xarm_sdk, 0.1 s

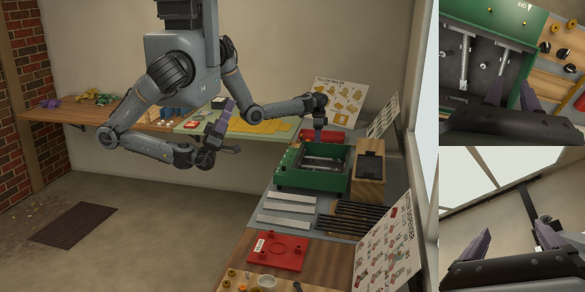R 234 -201 543, 45 2 89, -19 98 7, 94. L 426 579 158, 1 1 -100, -14 99 1, 37. Base. Camera 666 -1397 932, -34 86 -38, 94 35 -5
right.set_servo_cartesian([233.5, -200.7, 543.3, 4.7, 26.2, 12.9])
right.set_gripper_position(850)
left.set_servo_cartesian([426.1, 579.4, 158.4, 179.7, 0.5, -172.2])
left.set_gripper_position(336)
base.move(0.0, 0.0, 0.0)

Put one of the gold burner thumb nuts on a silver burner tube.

right.set_servo_cartesian([233.4, -200.7, 543.3, 4.7, 26.2, 12.9])
left.set_servo_cartesian([382.1, 604.3, 156.2, 179.7, 0.5, -165.8])
